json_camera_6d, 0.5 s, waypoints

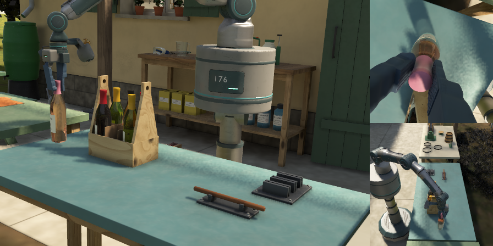R -479 -135 1702, -3 97 24, 58 -18 79, 24. Base. Camera 514, 4 -97 -23
{"arm": {"position": [-0.479, -0.135, 1.702], "rotation": [-0.814, -0.163, 0.558, 0.580, -0.178, 0.795], "gripper": 0.024}, "base": [0.000, 0.000, 0.000]}

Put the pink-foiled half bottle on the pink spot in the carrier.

{"arm": {"position": [-0.436, -0.197, 1.626], "rotation": [-0.820, -0.154, 0.551, 0.571, -0.171, 0.803], "gripper": 0.000}, "base": [0.000, 0.000, 0.000]}
